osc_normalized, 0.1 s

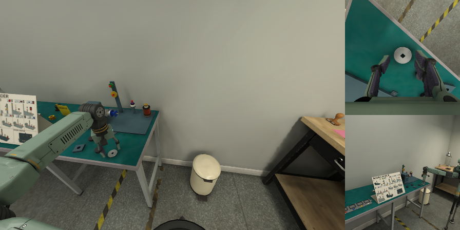R 588 396 41, 0 0 -100, -62 78 0, 62. Base. Camera 243 12 553, 80 11 -58, 14 -99 0

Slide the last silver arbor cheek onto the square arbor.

[0.000, 0.001, -0.025, 0.000, 0.000, 0.000, -0.04, 0.000, 0.000, 0.000]
